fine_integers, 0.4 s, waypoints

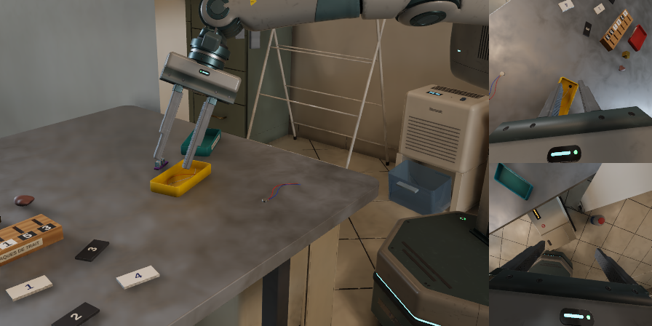R 672 -161 182, 0 0 -100, 0 -100 0, 128. L 922 273 63, 40 25 -88, 91 -14 38, 40. Camera 1034 1140 414, -24 -89 -38, -96 26 1
67238,-16143,18217,31413,11,-40,12800,92205,27316,6330,21880,19955,7332,3997

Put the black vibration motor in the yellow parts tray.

67229,-16120,18236,31412,14,-19,12800,88652,28938,13487,22023,19896,7272,5991
